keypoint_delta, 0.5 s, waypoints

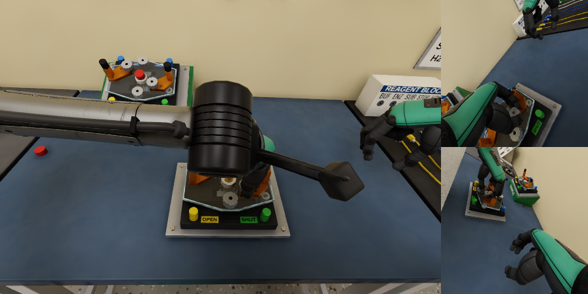R 319 273 278, -1 100 0, -82 -1 57, 33, tips 15 23 124, 23 71 125, 7 71 125, -10 40 66, -21 39 60. L 69 304 228, 2 100 2, -43 3 -90, 13, tips 18 -32 124, 23 -57 124, 6 -65 126, -10 -43 56, -22 -42 51. Base. Head -16 32. Camera 380, 4 69 73, 100 -5 0

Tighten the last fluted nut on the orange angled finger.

R499500500505500498497500503t500500500i500499500r500500500l500500500 L498500501498501495497501506t500502500i500498500m500499500r500500500l501501500 B500500500 E499500
